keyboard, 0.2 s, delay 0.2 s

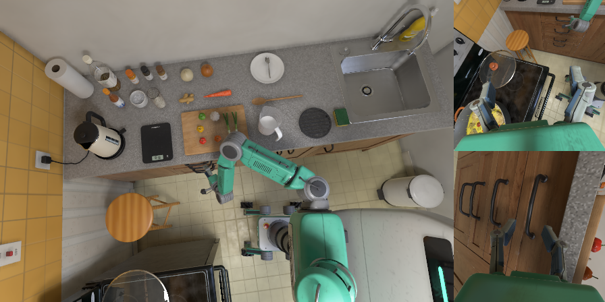R -150 1329 163, -51 52 68, -8 -82 57, 49. L -61 859 -511, -50 67 56, 78 7 62, 116. Base. Camera 1398, -2 98 20, 100 2 0

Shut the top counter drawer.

R> d9 r7 s23 z21 L> s1
